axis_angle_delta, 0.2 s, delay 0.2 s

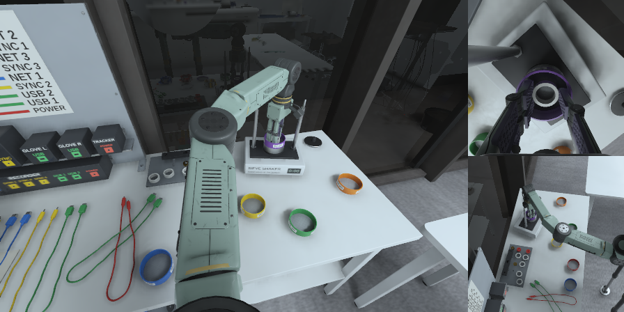R 828 -307 887, 0 0 -100, 61 -79 0, 37. Base. Head -12 42. Camera 238 -17 1355, 73 -15 -67, -21 -98 0

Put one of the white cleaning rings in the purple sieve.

position: 0.0 0.0 -0.3; gripper: 4.8
base: 0.0 0.0 0.0
